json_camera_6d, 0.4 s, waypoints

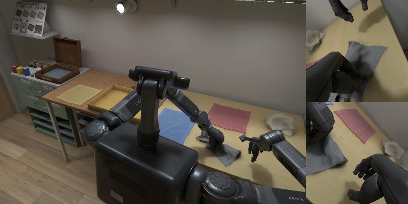R 477 258 1014, 1 84 54, 24 -52 82, 36, tips 15 21 124, 21 73 126, 4 72 126, -12 73 122, -28 75 109. L 334 252 1144, 1 84 54, -100 -4 8, 0, tips 15 -42 124, 20 -50 126, 6 -44 67, -10 -40 59, -21 -40 54. Base. Camera 1602, -1 -84 -54
{"right": {"position": [0.477, 0.258, 1.014], "rotation": [-0.970, -0.125, 0.208, 0.243, -0.522, 0.818], "gripper": 0.036, "thumb": [0.015, 0.021, 0.124], "index": [0.021, 0.073, 0.126], "middle": [0.004, 0.072, 0.126], "ring": [-0.012, 0.073, 0.122], "little": [-0.028, 0.075, 0.109]}, "left": {"position": [0.334, 0.252, 1.144], "rotation": [-0.088, 0.534, -0.841, -0.996, -0.042, 0.077], "gripper": 0.000, "thumb": [0.015, -0.042, 0.124], "index": [0.020, -0.050, 0.126], "middle": [0.006, -0.044, 0.067], "ring": [-0.010, -0.040, 0.059], "little": [-0.021, -0.040, 0.054]}, "base": [0.000, 0.000, 0.000]}

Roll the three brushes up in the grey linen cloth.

{"right": {"position": [0.477, 0.258, 1.014], "rotation": [-0.970, -0.125, 0.208, 0.243, -0.522, 0.818], "gripper": 0.036, "thumb": [0.015, 0.021, 0.124], "index": [0.021, 0.073, 0.126], "middle": [0.004, 0.073, 0.126], "ring": [-0.012, 0.073, 0.122], "little": [-0.028, 0.075, 0.109]}, "left": {"position": [0.333, 0.251, 1.144], "rotation": [-0.088, 0.532, -0.842, -0.996, -0.036, 0.081], "gripper": 0.000, "thumb": [0.016, -0.060, 0.117], "index": [0.019, -0.033, 0.118], "middle": [0.007, -0.045, 0.063], "ring": [-0.011, -0.042, 0.056], "little": [-0.021, -0.042, 0.051]}, "base": [0.000, 0.000, 0.000]}
